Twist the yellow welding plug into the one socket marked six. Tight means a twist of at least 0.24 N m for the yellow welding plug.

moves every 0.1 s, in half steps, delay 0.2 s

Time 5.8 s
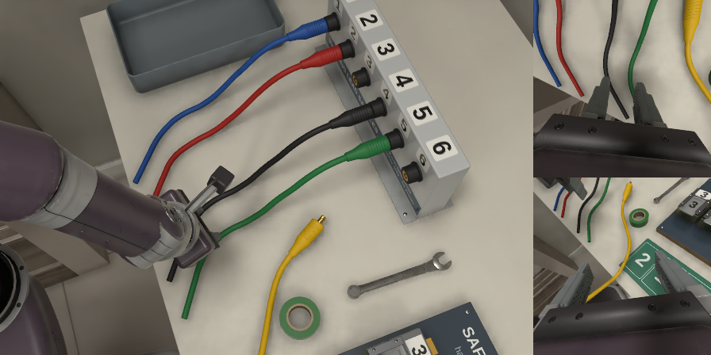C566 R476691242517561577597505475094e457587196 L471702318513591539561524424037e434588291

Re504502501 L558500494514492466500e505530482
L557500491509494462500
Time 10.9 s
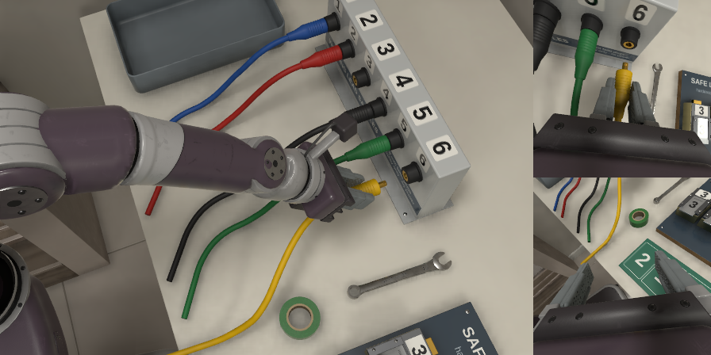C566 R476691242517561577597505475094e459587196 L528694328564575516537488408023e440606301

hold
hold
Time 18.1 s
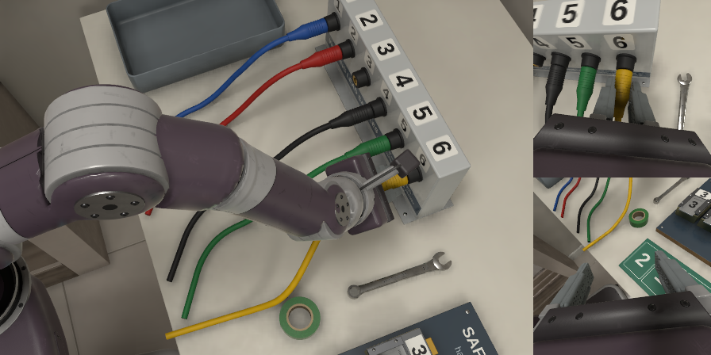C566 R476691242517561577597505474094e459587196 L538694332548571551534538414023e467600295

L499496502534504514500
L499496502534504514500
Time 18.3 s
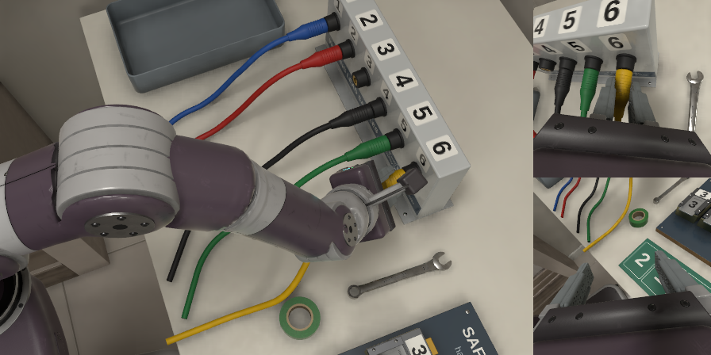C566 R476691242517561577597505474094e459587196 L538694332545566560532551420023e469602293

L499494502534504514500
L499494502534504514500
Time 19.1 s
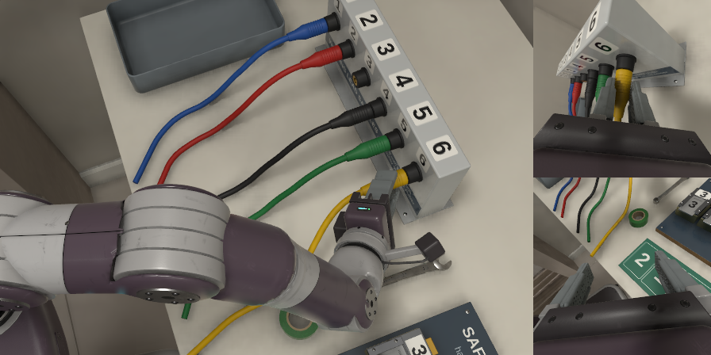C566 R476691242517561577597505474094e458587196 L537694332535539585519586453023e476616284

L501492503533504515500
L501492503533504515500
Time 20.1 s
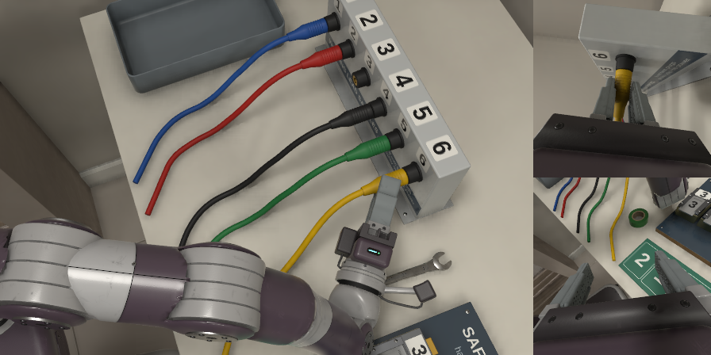C566 R476691242517561577597505474094e458587196 L537694332531489594495599513023e482642280

hold
hold
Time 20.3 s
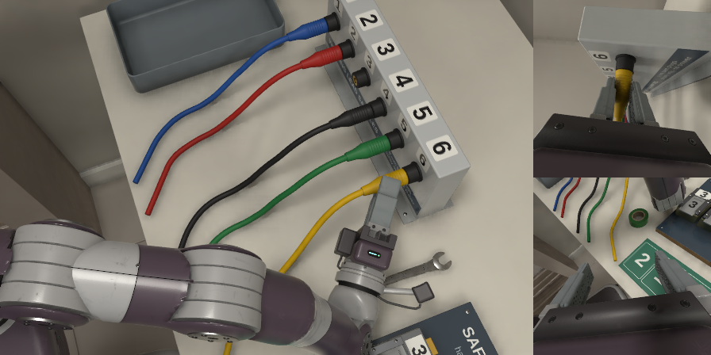C566 R476691242517561577597505475094e459587196 L537694332532487594494599515023e482644280

L497494501501502503510
L497498498499502502500
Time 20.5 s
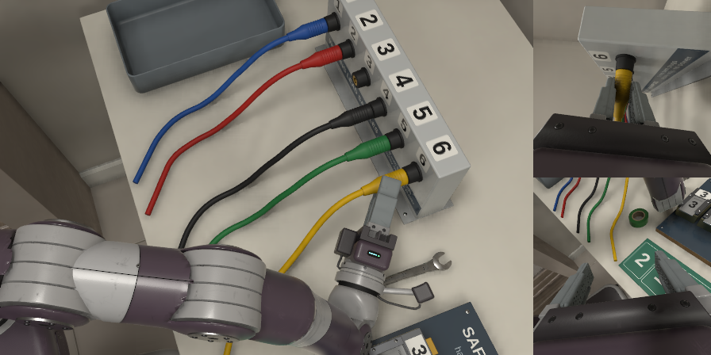C566 R476691242517561577597505475094e459587196 L537694332532487594494599516023e482644280

L495498497487502498500
L496502499474500492500
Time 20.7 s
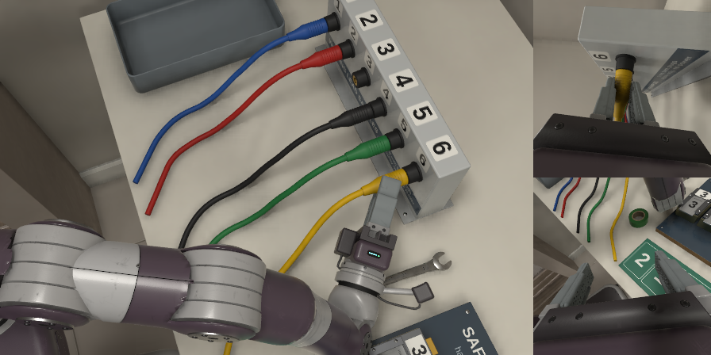C566 R476691242517561577597505475094e459587196 L537694332532487594494599516034e482643280

L498500499466500489500
L497500501465500488500
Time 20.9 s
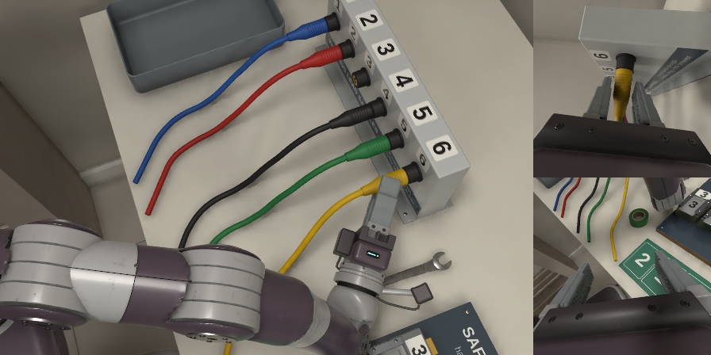C566 R476691242517561577597505475094e459587196 L537694331532490594495599512033e482642280

L497498501465500488500
L497498501466500486500
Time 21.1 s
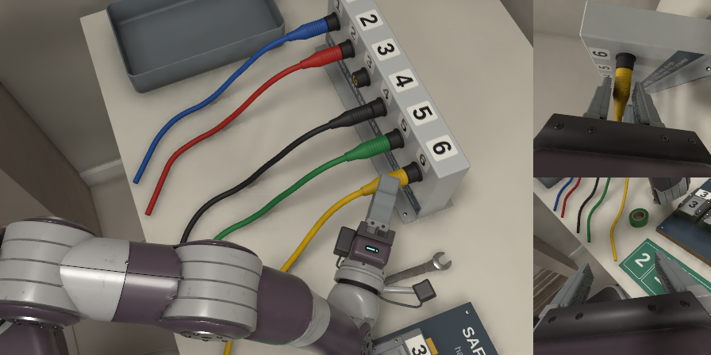C566 R476691242517561577597505475094e459587196 L537694331532502595500600498033e481634280

L497498501466498486500
L499498502467498487500
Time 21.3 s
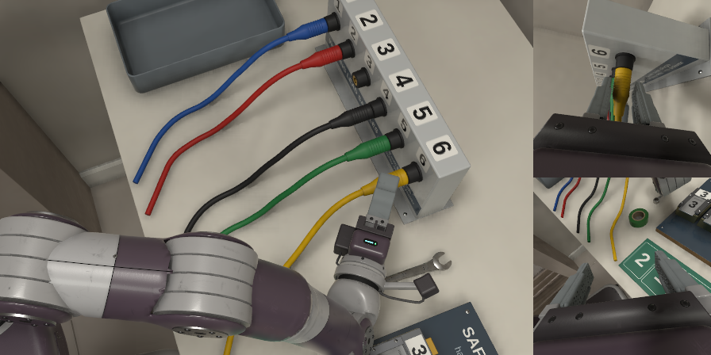C566 R476691242517561577597505475094e459587196 L537694331533510594504599488033e480631280

L499500502466500489500
L498500499465500488500
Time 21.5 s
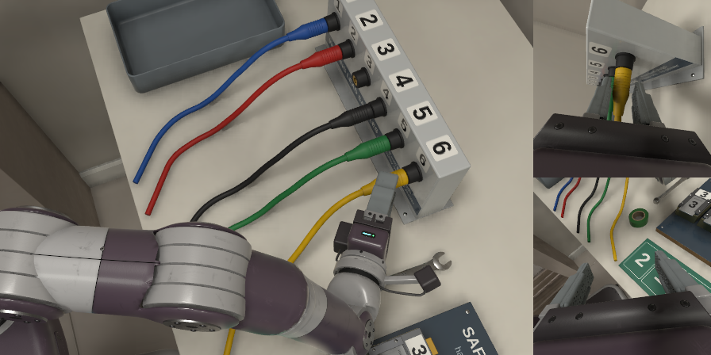C566 R476691242517561577597505475094e459587196 L537694331533522592510596474033e479624281

L497498498466500486500
L497498501467500487500
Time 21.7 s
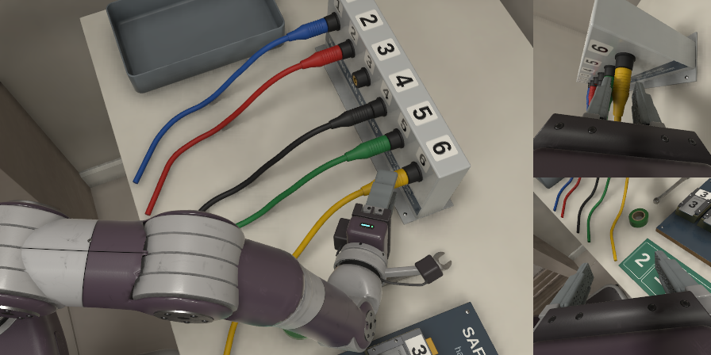C566 R476691242517561577597505475094e459587196 L537694331535531589514592462033e477619283

L497498501478500493500
hold
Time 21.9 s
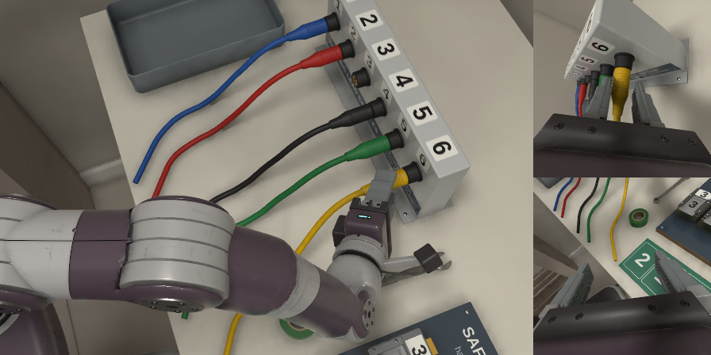C566 R476691242517561577597505475094e459587196 L537695331537540584518586452033e475615284

hold
L500498500500500500467
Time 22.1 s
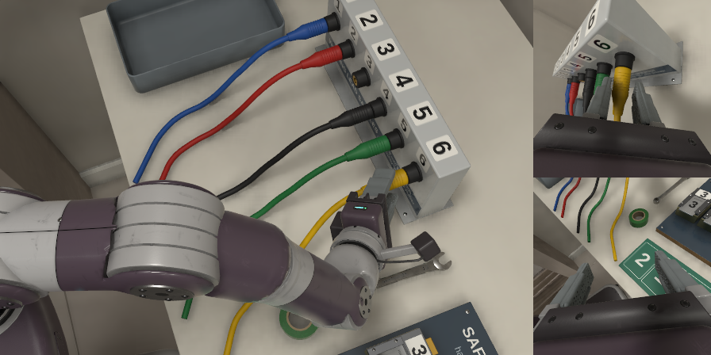C566 R476691242517561577597505475094e459587196 L537694331538544581520582446033e475613285

hold
hold
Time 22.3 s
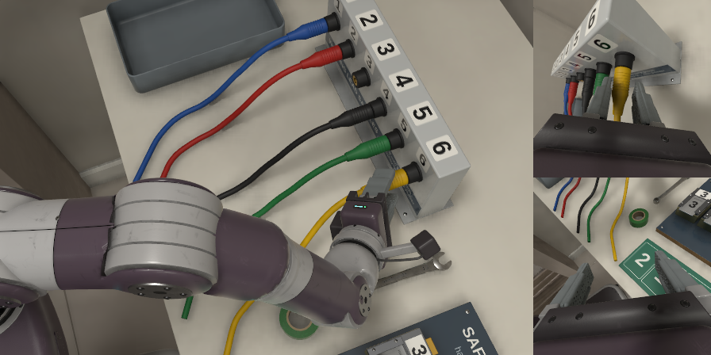C566 R476691242517561577597505475094e459587196 L537694331538544581520582446033e475613285

L498500499
L498500499502500501500
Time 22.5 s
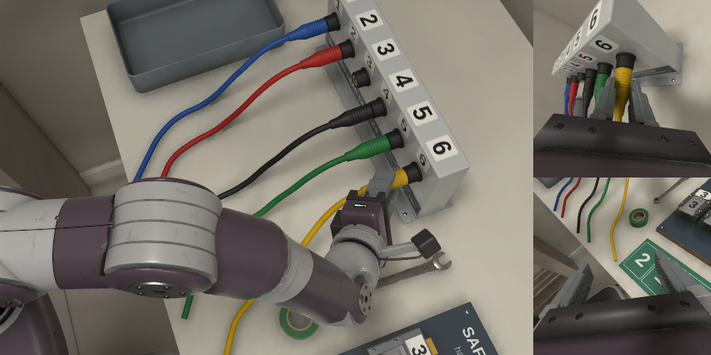C566 R476691242517561577597505475094e459587196 L537694331537544582521582446023e475613285

L498500499513500506500
L498500499526500511500
L498500499533500513500
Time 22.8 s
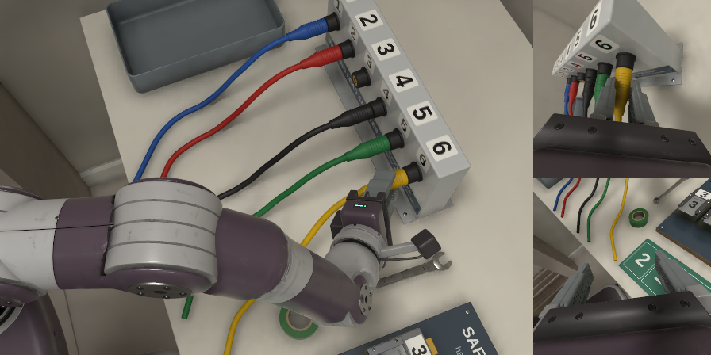C566 R476691242517561577597505475094e459587196 L537694331537544582521582447023e475613285

L498500499534502514500
L498500499534502514500
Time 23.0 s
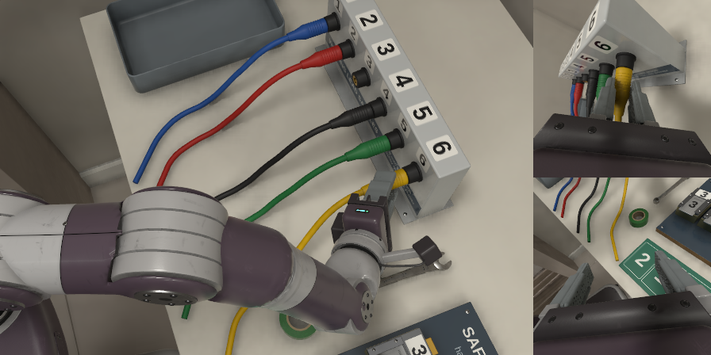C566 R476691242517561577597505474094e459587196 L537694331536538586518587454023e476617284

L498500499534502514500
L498498499533502515500
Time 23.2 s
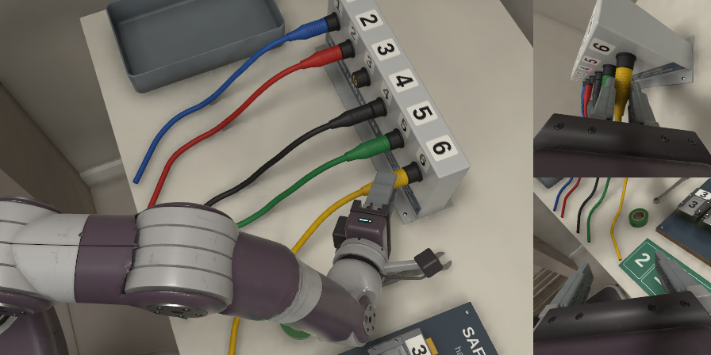C566 R476691242517561577597505474094e459587196 L537694331534529590514593465023e478621282

L500498500535502517500
L501498498536502515500
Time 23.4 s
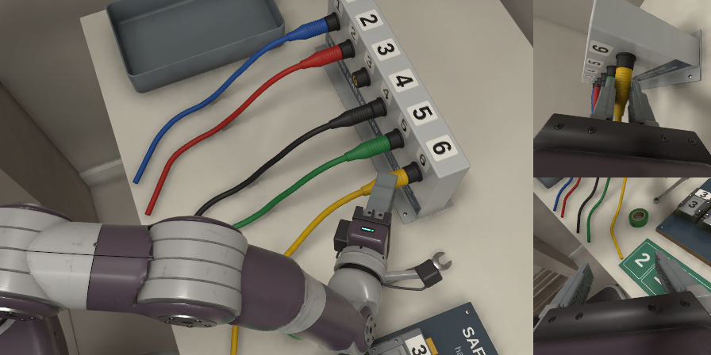C566 R476691242517561577597505474094e459587196 L537694331533519592510597477023e479626281

L501498498538502516500
L499498497536502518500
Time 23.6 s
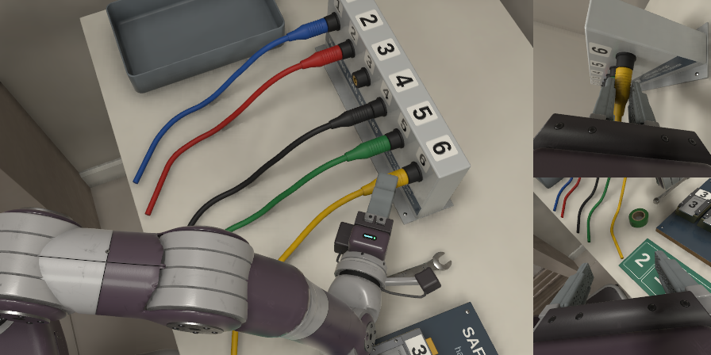C566 R476691242517561577597505474094e459587196 L537694331532511594505599487024e480631280

L499498497533502515500
L499498497522502510500
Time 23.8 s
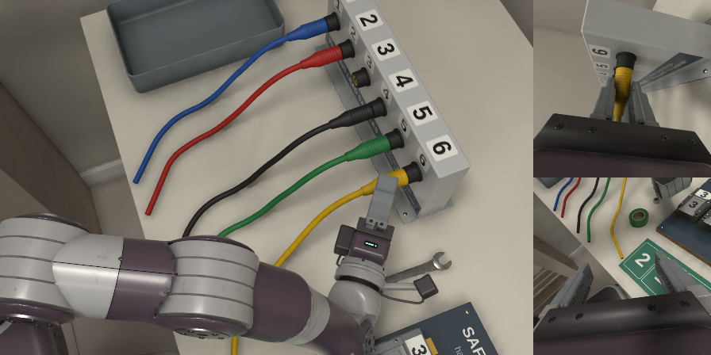C566 R476691242517561577597505475094e459587196 L537694332531500595501600500024e481637280

L498498496
L495498497504502505500
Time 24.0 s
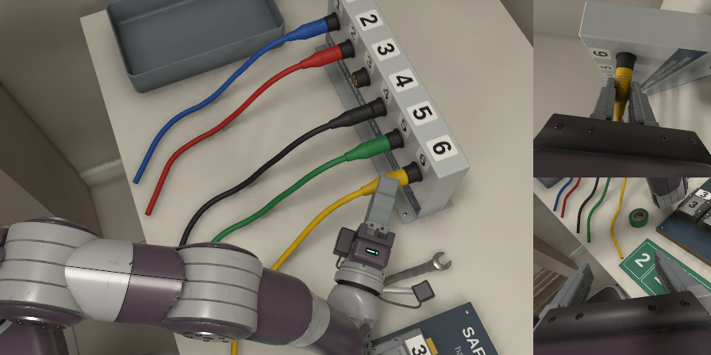C566 R476691242517561577597505474094e459587196 L537694332531490594496599512024e481642280

hold
hold
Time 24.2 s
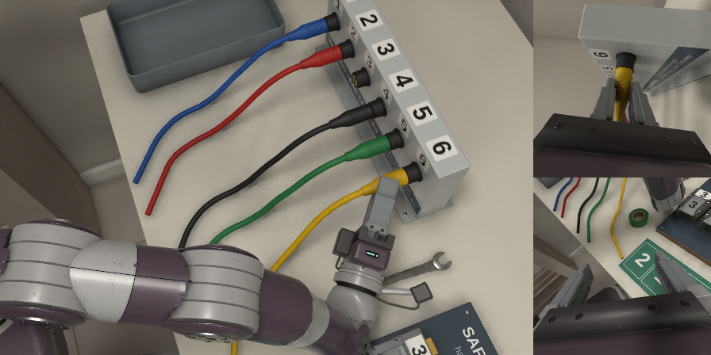C566 R476691242517561577597505474094e459587196 L537694332532488594495599515023e481643280

hold
L495498497502500504519
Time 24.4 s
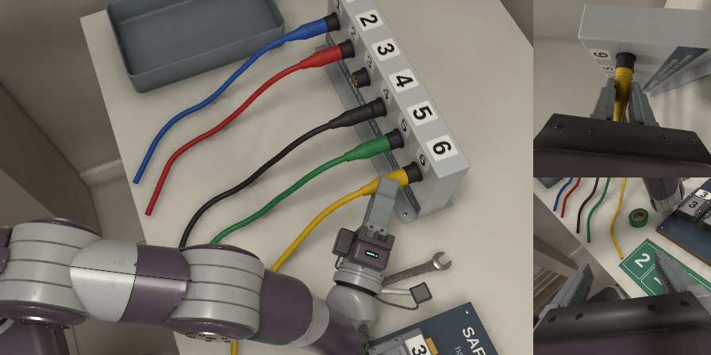C566 R476691242517561577597505475094e459587196 L537694331532488594494599515023e481643280

hold
hold
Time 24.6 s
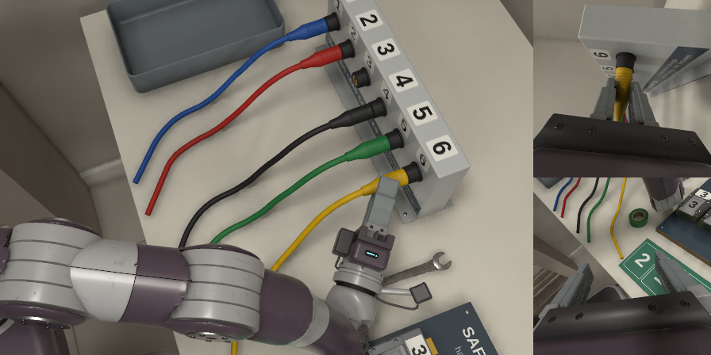C566 R476691242517561577597505474094e459587196 L536694331532488594494599515038e481643280

L498498499
L493500488
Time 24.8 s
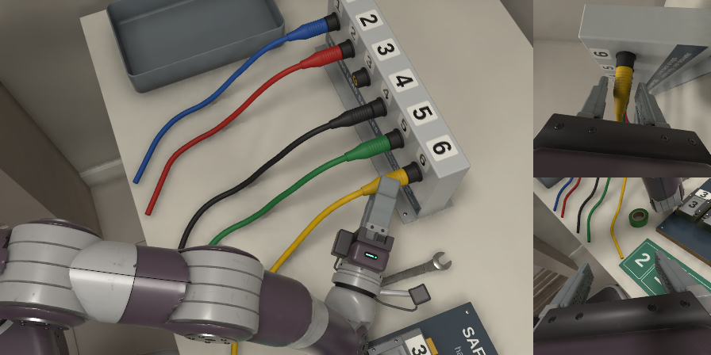C566 R476691242517561577597505475094e459587196 L536694331532487594493599516042e481643280

L487502467
L476500447495500497500
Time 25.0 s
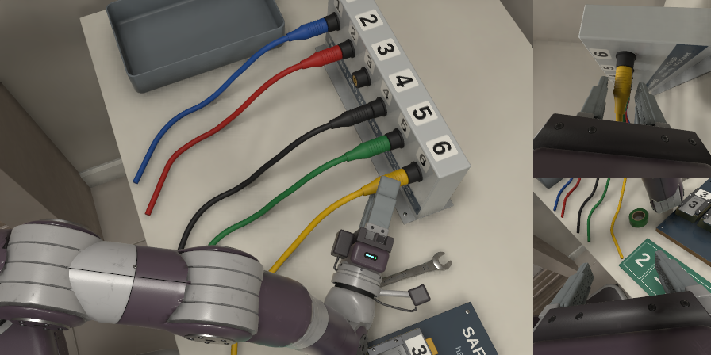C566 R476691242517561577597505475094e459587196 L536694330532487594493598516042e481643279

L466494436487500494500
L461484440477500491500
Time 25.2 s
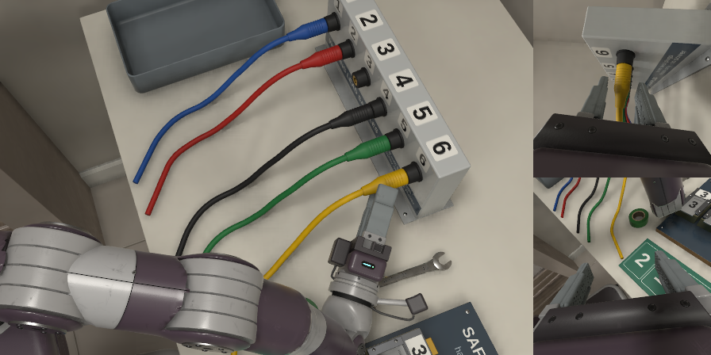C566 R476691242517561577597505475094e459587196 L534695325532488594493599515042e481642275

L460476456469500489500
L463470470464498485500
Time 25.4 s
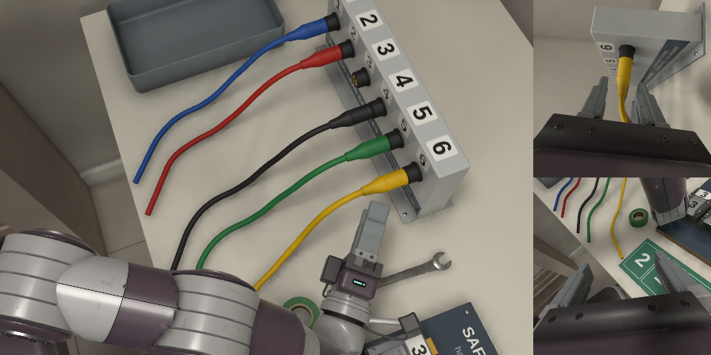C566 R476691242517561577597505475094e459587196 L531694319533492594495599510042e480640273

L465470473464498485500
L468472476467498487500
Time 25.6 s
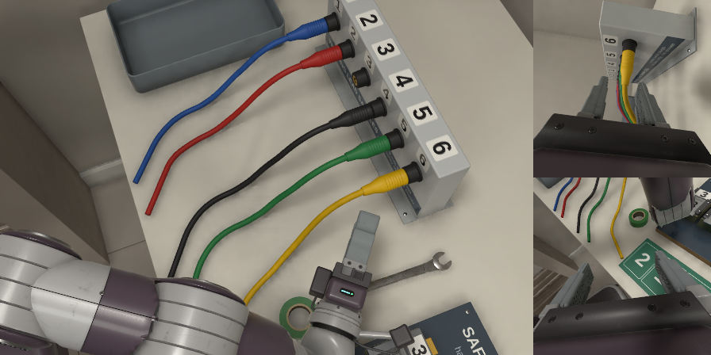C566 R476691242517561577597505475094e459587196 L527691315533502594500600498042e478632269

L473478479475498490500
L482484488483498493500
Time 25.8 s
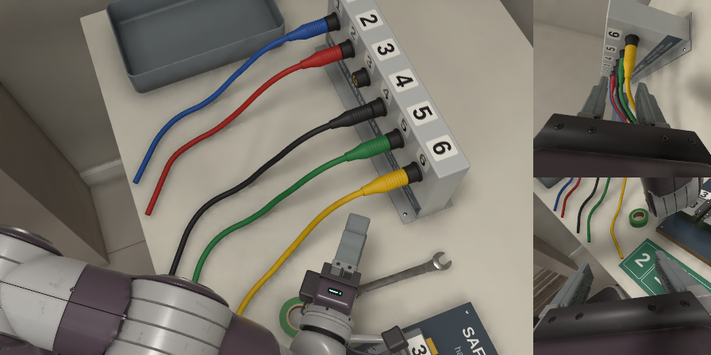C566 R476691242517561577597505475094e459587196 L523688312534514593506598483042e473619267

hold
L497498501497498501500
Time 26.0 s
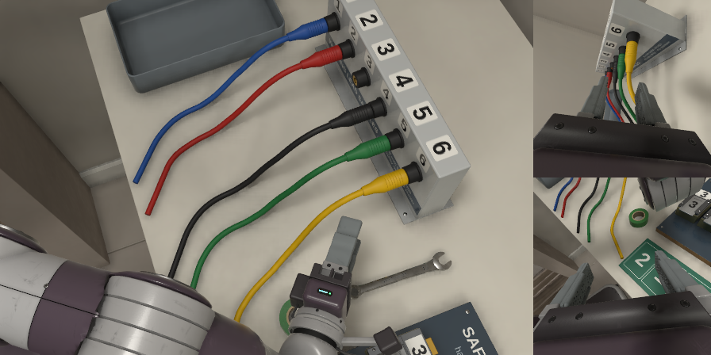C566 R476691242517561577597505475094e459587196 L521686310534519592509597477042e471615266

hold
L497498501
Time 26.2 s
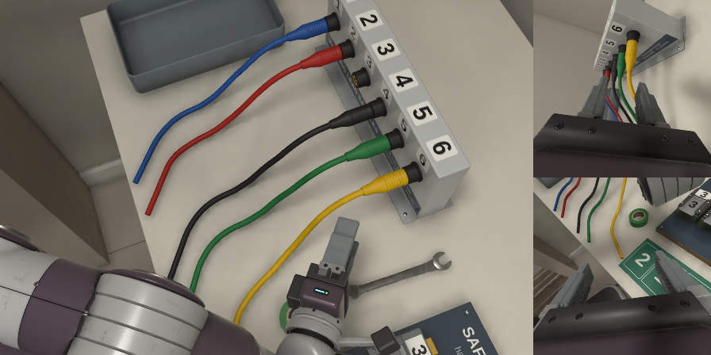C566 R476691242517561577597505475094e459587196 L521686310534520592509597476042e471614266

hold
hold
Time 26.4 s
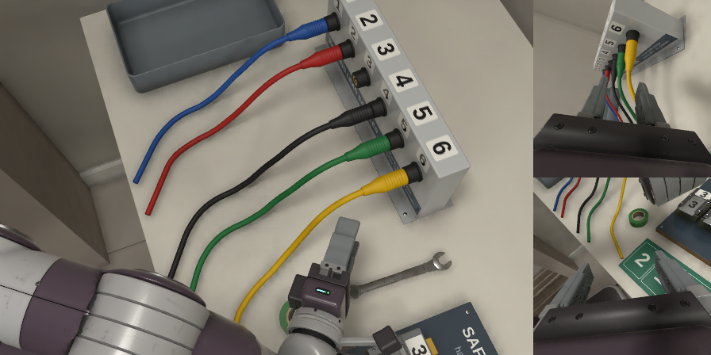C566 R476691242517561577597505475094e459587196 L521686310533520592508597476042e471614266

hold
hold
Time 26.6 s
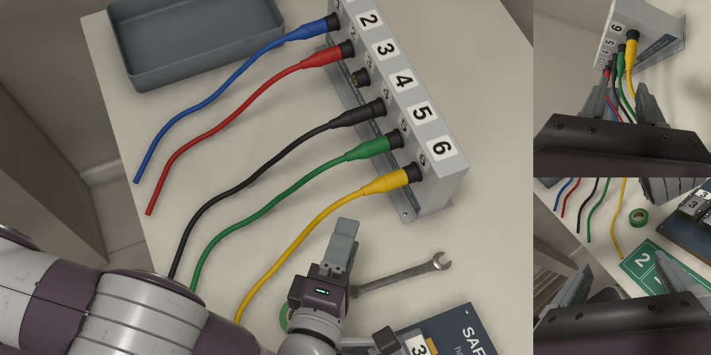C566 R476691242517561577597505475094e459587196 L521686310533520592508597476042e471614266

hold
hold
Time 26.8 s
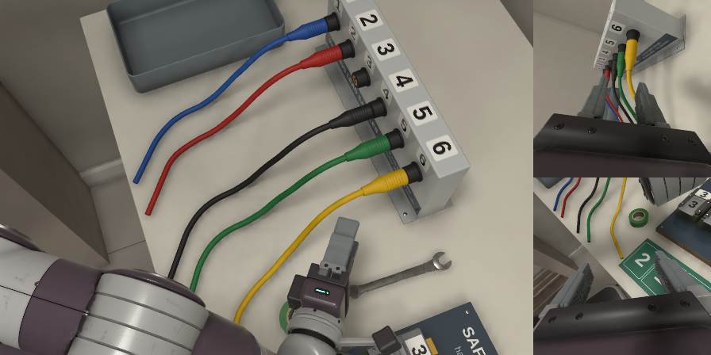C566 R476691242517561577597505475094e459587196 L521686310533520592508597476042e471614266

hold
hold
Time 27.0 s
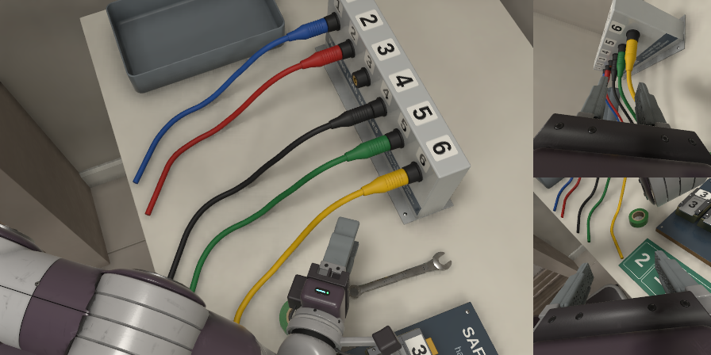C566 R476691242517561577597505475094e459587196 L521686310533520592508597476042e471614266

hold
hold
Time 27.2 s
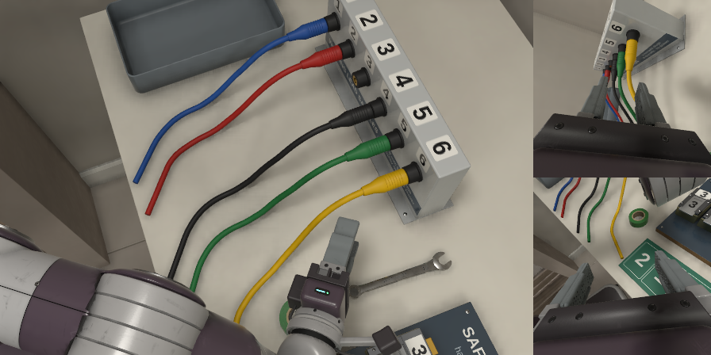C566 R476691242517561577597505475094e459587196 L521686310533520592508597476042e471614266

done
